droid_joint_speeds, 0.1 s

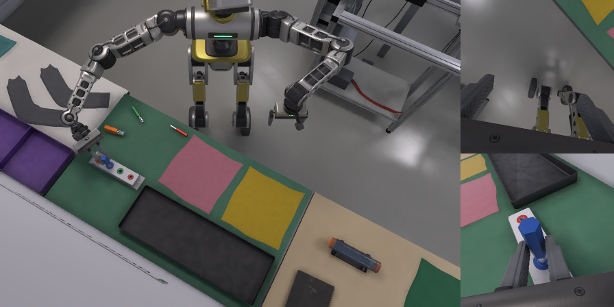R joints 58 67 -60 50 -40 62 -82, 564 -478 81, 64 59 -50, 68 -73 0, 22. L joints 111 50 -98 97 -75 97 -133, 453 244 195, 0 0 -100, 0 -100 0, 110. Torso joints 385. Base. Camera 1050 -33 1382, -37 4 -93, 2 100 4

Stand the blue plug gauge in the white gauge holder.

[-0.04, -0.03, 0.01, -0.05, 0.02, -0.01, -0.06, 1.00, 0.00, 0.00, 0.00, 0.00, 0.00, 0.00, 0.00, 0.00, 0.000, 0.000, 0.000, 0.00]
